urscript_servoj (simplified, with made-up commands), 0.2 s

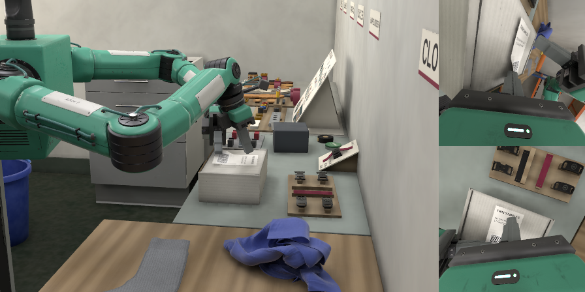R joints 79 38 -71 103 -110 89 43, 646 -148 116, 33 10 -94, 32 -95 1, 0. L joints 86 29 -96 99 -57 30 44, 572 -90 92, -2 -86 -50, -1 -50 86, 0. Torso joints 522. Base. Camera 512 -1534 513, 4 96 -27, 100 -4 0
right: servoj([1.3875, 0.6632, -1.2436, 1.8013, -1.9184, 1.5606, 0.7514])
right: rq_move(255)
left: servoj([1.4935, 0.5085, -1.6826, 1.7207, -0.9870, 0.5206, 0.7730])
left: rq_move(255)
set_torso([0.522])
set_base([0.000, 0.000, 0.0000])

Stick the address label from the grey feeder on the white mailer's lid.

right: servoj([1.3648, 0.6319, -1.2616, 1.7869, -1.9531, 1.5394, 0.7699])
left: servoj([1.4943, 0.5085, -1.6831, 1.7218, -0.9876, 0.5198, 0.7739])
